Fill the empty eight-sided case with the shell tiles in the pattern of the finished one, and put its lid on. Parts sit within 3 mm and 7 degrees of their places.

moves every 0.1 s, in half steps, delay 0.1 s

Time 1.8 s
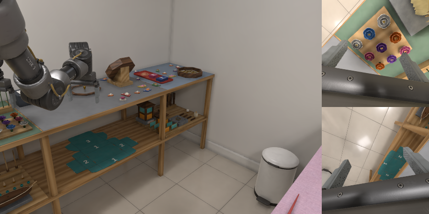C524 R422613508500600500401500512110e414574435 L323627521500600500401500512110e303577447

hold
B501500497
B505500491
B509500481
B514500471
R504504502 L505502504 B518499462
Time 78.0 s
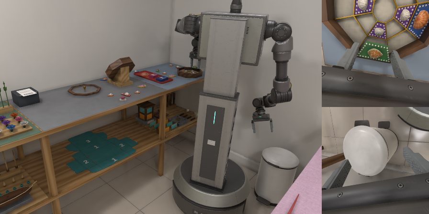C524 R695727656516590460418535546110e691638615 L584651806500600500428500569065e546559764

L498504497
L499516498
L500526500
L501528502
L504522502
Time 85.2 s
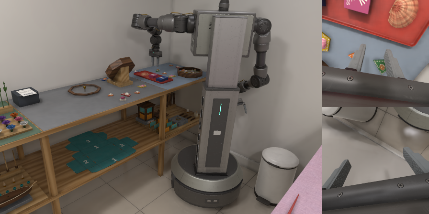C524 R675727722529590469407535513110e685638685 L504645794500600500427500569039e468551747

R500500496 B500500429
B500500425
B500500423
B500500424
B500500427
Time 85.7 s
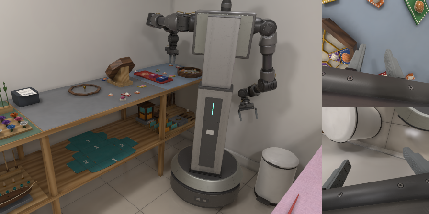C524 R689727698520590462415535539110e688638660 L545644815500600500449500586039e497551780

L501498497 B500500432
B500500440
B500500450
L497500499 B500500461
B500500473
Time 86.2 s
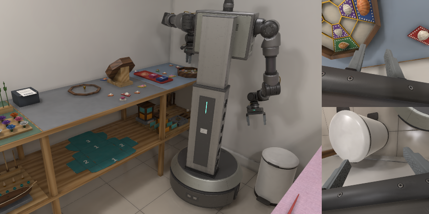C524 R694727681512590459424535554110e686638642 L576644823500600500467500594039e524551799

L496500500 B500500486
R499498503 L496500500
hold
hold
hold
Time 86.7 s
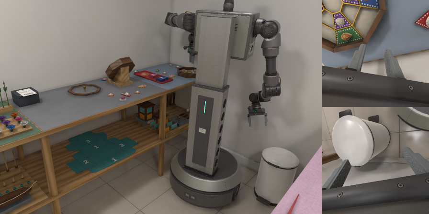C524 R694727680511590459424535555110e686638640 L577644823500600500468500595039e527551801

hold
L469500486500504500500
L434504469500510500500
L400508453500514500500
L383512444500518500500
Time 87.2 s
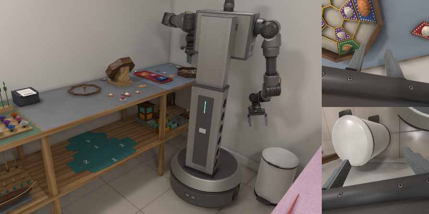C524 R694727680511590459424535555110e686638640 L565645818500600500474500596039e514551796

L379516440500522500500
L380518442500522500500
L378524443498520501500
L381528444498520501500
L393530448500518500500
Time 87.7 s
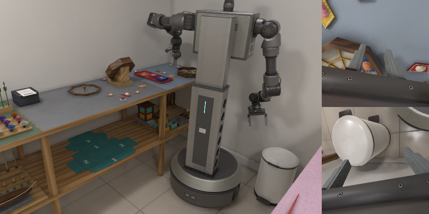C524 R694727680511590459424535555110e686638640 L530652801500600500495500600039e487551777

L411524456500516500500
L434516469500512500500
L456508479500506500500
L478502490
hold
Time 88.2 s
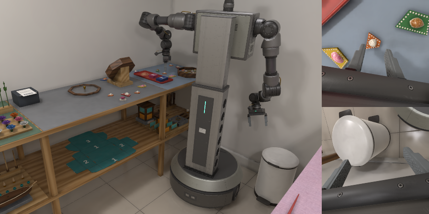C524 R694727680511590459424535555110e686638640 L517655794500600500502500600039e477550765

hold
hold
hold
L498516497500502500500
L497530495
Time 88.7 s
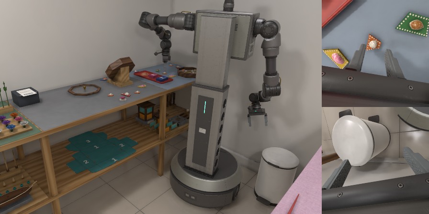C524 R694727680511590459424535555110e686638640 L516657794500600500503500600039e477550765

L497532495
L499524498500500500497
L500514500
L502508499
L502504499500500500497
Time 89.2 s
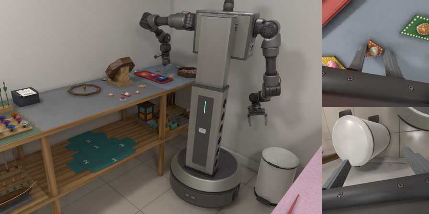C524 R694727680511590459424535555110e686638640 L516662794500600500503500600033e479551767

hold
L500500500500500500497
hold
L500500500500500500497
hold
L500500500500500500497
L500500500500500500497
L500500500500500500497
L500494500500500500497
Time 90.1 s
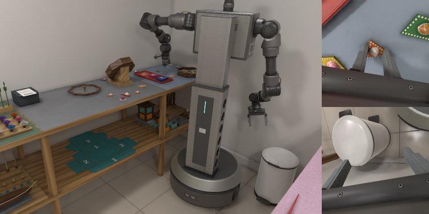C524 R694727680511590459424535555110e686638640 L516662794500600500503500600030e479551767

L500466500500500500497
L502440499
L513440495
L530458492
L562476488500498500497
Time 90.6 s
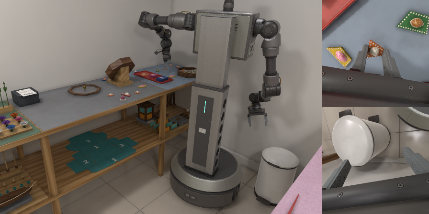C524 R694727680512590459424535555110e686638640 L519650793500600500503500600030e476549764

L592488484
L613496480498498501500e563512579
L620500476498498501500e585512590
L622500477500498500500e601512590
L621506475500498500500e608516586
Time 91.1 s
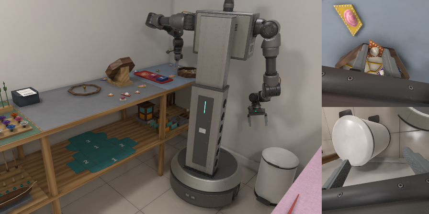C524 R694727680511590459424535555110e686638640 L551649787500600500501500600030e494552784

L611506476e606516573
L590506481500496500500e595518554
L567504485e572510537
L545502490
L523500496499500498500
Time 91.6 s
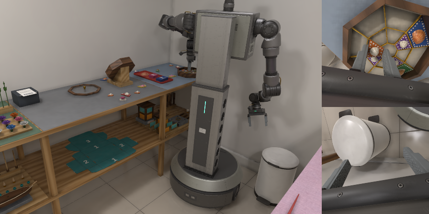C524 R694727680511590459424535555110e686638641 L570650783499600500499500600030e518555797

hold
hold
hold
L499510498502500503500
L499522498501500506500
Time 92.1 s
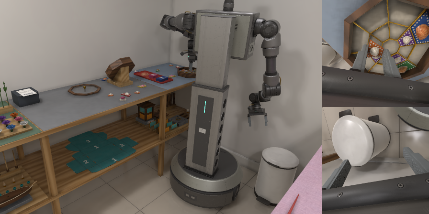C524 R694727680511590459424535555110e686638641 L571652783499600501499499600030e519556798

L499528498501500506500
L500526500
L500518500
L500512500
L500506500
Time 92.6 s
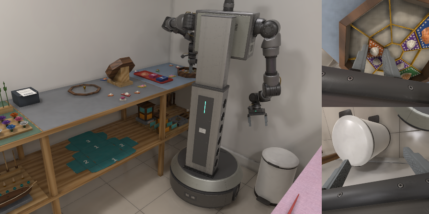C524 R694727680511590459424535555110e686638641 L571657783496600501499499600030e522560799

hold
hold
L500500500500500500505
hold
hold
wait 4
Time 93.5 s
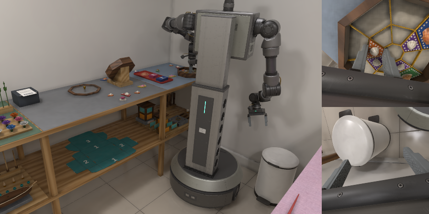C524 R694727680511590459424535555110e686638641 L571657783496600501499499600035e522560798

hold
hold
hold
L499470498
L496444500500498500515
L480456509500490500500
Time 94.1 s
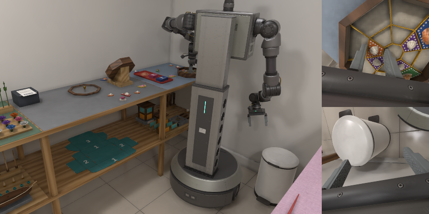C524 R694727680511590459424535555110e686638641 L570651783497600501498499600035e521557798

L456482516500480500500
L426496528500460500500
L402500537499442498500
L381500542499428498500
L372500542500424500500
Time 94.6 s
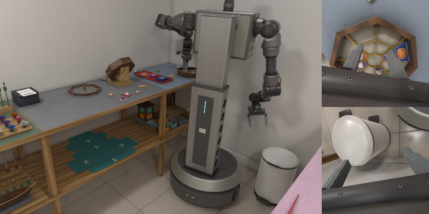C524 R694727680511590459424535555110e686638641 L553649790497600499464500593050e498553786

L371500541502422499500
L370500539502422499500
L371500536502422499500
L370500535502422499500
L365498530503422501500
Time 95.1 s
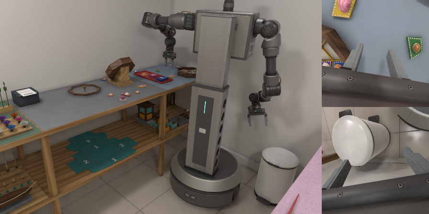C524 R694727680511590459424535555110e686638641 L518649800499600499411500546050e477549766

L365498526503422501500e467494445
L368500519503422501500e474500455
L366502511500422500500e480502461
L367510500500422500500
L370518489501424502500
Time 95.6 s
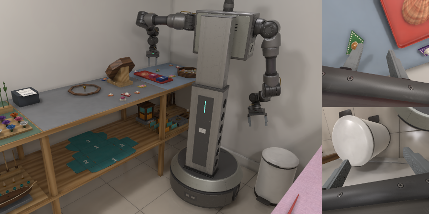C524 R694727680511590459424535555110e686638640 L479650805501600499406500467050e470548754

L387522475501434502500
L410522466501444502500
L436516465501458502500
L461506472501472502500
L482502485501486502500
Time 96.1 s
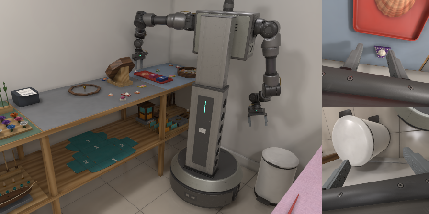C524 R694727680511590459424535555110e686638640 L457655797500600500431500428050e468548749

hold
L502500499500500500500
hold
L500502500
L495514503
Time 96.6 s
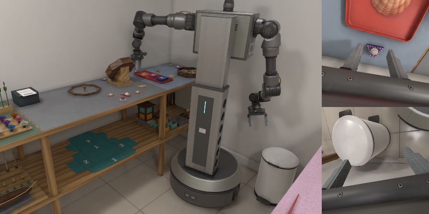C524 R694727680511590459424535555110e686638640 L456655797500600500432500426050e468548748

L491526505500498500500
L496530505
L498524501500500500497
L500516500
L500508500
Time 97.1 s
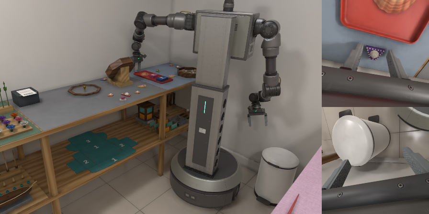C524 R694727680511590459424535555110e686638640 L455661797500600500433500426050e470549753

L500504500500500500497
hold
L500500500500500500497
hold
L502498499500500500497
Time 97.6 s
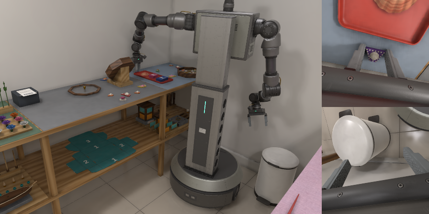C524 R694727680511590459424535555110e686638640 L455662797500600500433500426041e470549754

hold
L500500500500500500497
L500500500500500500497
L500500500500500500497
L502494499500500500497
L508470498
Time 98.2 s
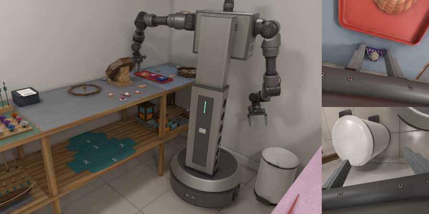C524 R694727680511590459424535555110e686638640 L455661797500600499433500426041e470549753

L520444498500504500497e481494458
L553438493500520500500
L590448488500538500500
L613470484500548500500
L623490486500552500500
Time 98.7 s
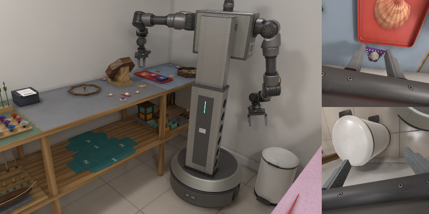C524 R694727680511590459424535555110e686638640 L475649795500600500415500448041e466547744

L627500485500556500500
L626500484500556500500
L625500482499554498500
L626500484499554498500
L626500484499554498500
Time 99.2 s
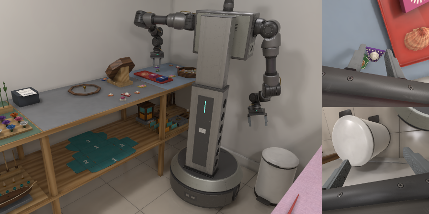C524 R694727680512590459424535555110e686638640 L509649791500600501400500496041e470547754

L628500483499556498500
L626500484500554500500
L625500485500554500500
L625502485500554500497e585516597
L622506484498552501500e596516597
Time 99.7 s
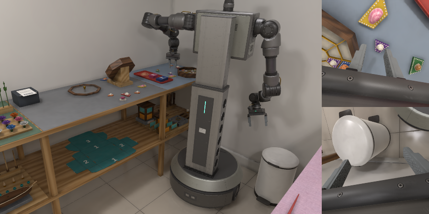C524 R694727680512590459424535555110e686638640 L539649787500600501409500541038e487551777

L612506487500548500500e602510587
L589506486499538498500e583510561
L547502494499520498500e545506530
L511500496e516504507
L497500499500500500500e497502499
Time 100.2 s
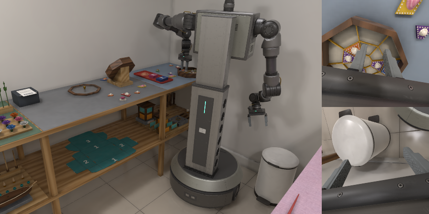C524 R695727680511590459424535555110e686639640 L558650784500600500423500564035e504554790

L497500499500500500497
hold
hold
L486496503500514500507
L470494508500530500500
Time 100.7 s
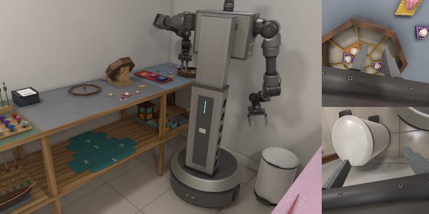C524 R694727680511590459424535555110e686638640 L556650785500600500426500567032e503554790

L460494511500548500500
L458496510500560500500
L456498511500568500500
L457500513500568500500
L455504514500568500500
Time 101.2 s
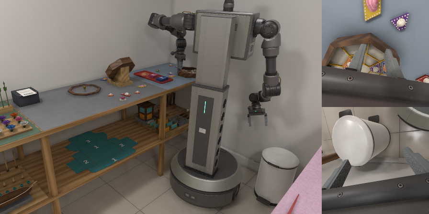C524 R694727680511590459424535555110e686638640 L545649788500600500471500596039e492552781

L454506512500570500500
L456506511500570500500
L459506512500568500500
L462506510501560502500
L466504510501552502500
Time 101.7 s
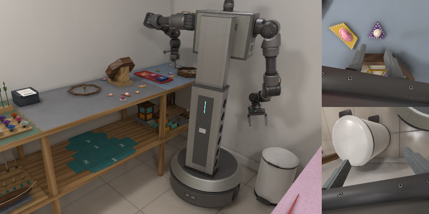C524 R694727680511590459424535555110e686638640 L534651791500600500531500595039e484551774

L476502507500540500500
L484500504500526500500
L492500502500512500500
L497500499500504500500
hold
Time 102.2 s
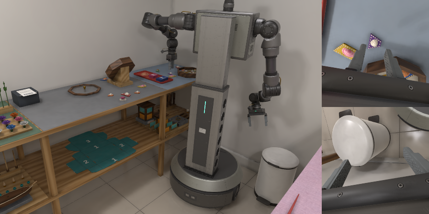C524 R694727680511590459424535555110e686638640 L530651792500600500551500586039e482551771

hold
L500522500
L500544500
L500548500
L500538500502500499497e512506514
L500524500
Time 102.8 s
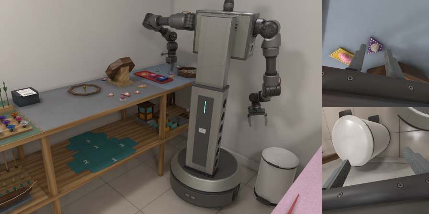C524 R694727680511590459424535555110e686638640 L530660792500600500551500586039e485553774

L503510501
L501504497500500500497
hold
L498500501500500500497
hold
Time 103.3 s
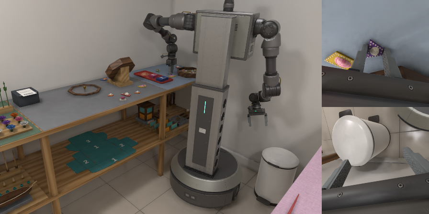C524 R694727680511590459424535555110e686638640 L530662792500600500551500586030e485553775

L500500500500500500497
hold
L500500500500500500497
L500500500500500500497
L500500500500500500497
L500494500500500500497
L500464500
L500434500500498500497
L502430499
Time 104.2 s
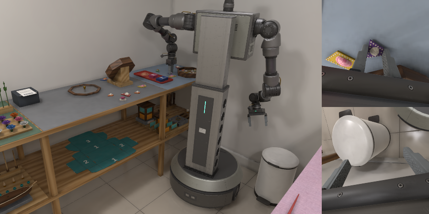C524 R694727680511590459424535555110e686638640 L530657792500600500551500586030e483551772

L503442498
L517466497498504501500
L535490494498506501500
L559504490500510500500
L575508487500516500500
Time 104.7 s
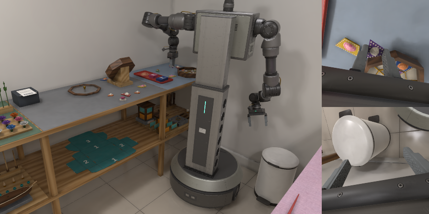C524 R694727680512590459424535555110e686638640 L535647791500600500553500585030e485550775

L590510484500518500500
L594512483500518500500
L586512486500518500500e583510561
L573508486500516500500
L554504490500512500500
